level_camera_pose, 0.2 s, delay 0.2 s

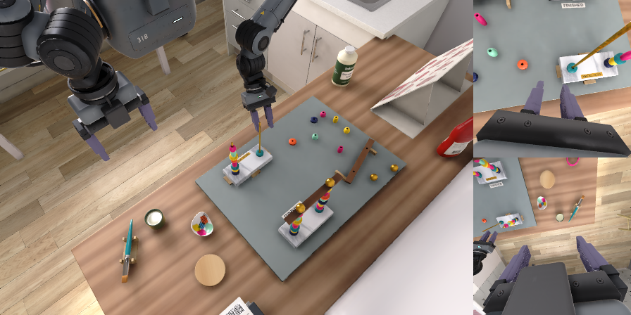R -234 462 350, 0 100 0, -77 0 -64, 94. L 43 807 638, 18 86 -47, -93 0 -37, 34. Base. Camera 894, -5 84 54, 100 6 0
R441616337500600500423500436094 L511702409518586453407500463034 B500500500

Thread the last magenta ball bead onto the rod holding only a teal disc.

L529703417531587461422500437034
